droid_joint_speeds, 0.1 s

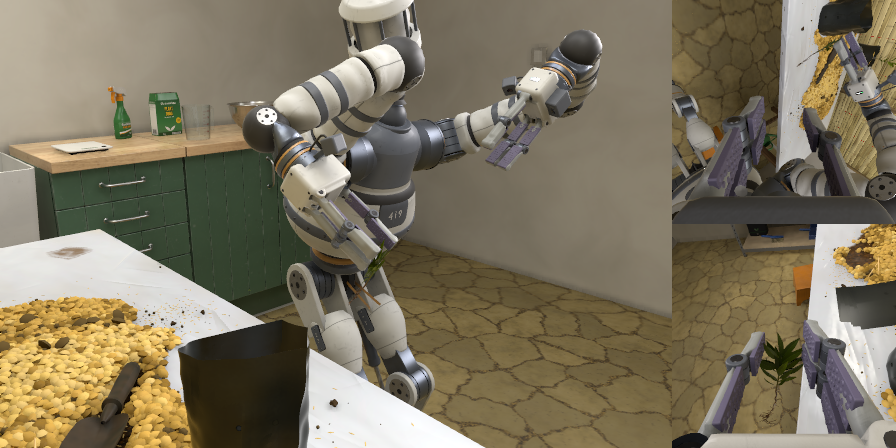R joints 156 -12 -78 123 99 -94 68, 417 -393 207, 75 22 -63, 15 -98 -16, 39. L joints 137 20 97 79 -40 -72 62, 397 -82 300, -19 -71 -68, 6 -70 71, 40. Torso joints 372. Camera 953 -924 451, -73 63 -27, 66 75 -1

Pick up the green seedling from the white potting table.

[0.07, -0.01, 0.27, 0.00, 0.10, -0.18, -0.58, 0.68, 0.06, -0.44, -0.06, -0.41, -0.27, -0.14, -0.49, 0.67, 0.002]
